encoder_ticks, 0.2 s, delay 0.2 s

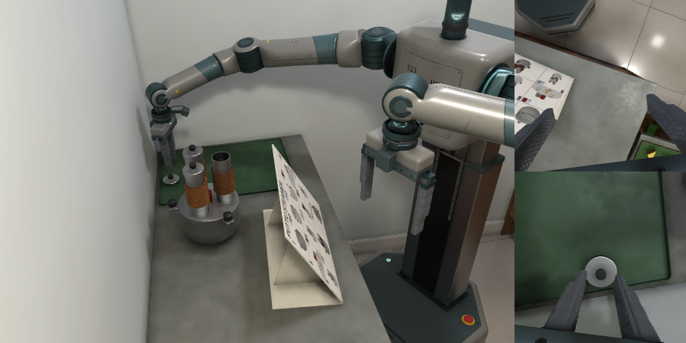R joints 80 56 -94 48 -86 77 -142, 658 -653 104, 0 0 -100, 72 69 0, 38. L joints 115 47 -96 109 -71 96 -118, 547 250 399, 0 0 -100, 0 100 0, 128. Torso joints 752. Base. Camera 1183 733 1050, -44 -69 -58, -82 57 -5
2960,2684,973,2598,1075,2922,436,38,3352,2584,950,3289,1246,3135,705,128,752,0,0,2048

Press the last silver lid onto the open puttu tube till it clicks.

2884,2607,990,2444,1100,2866,355,38,3353,2585,951,3290,1246,3135,706,128,753,0,0,2048
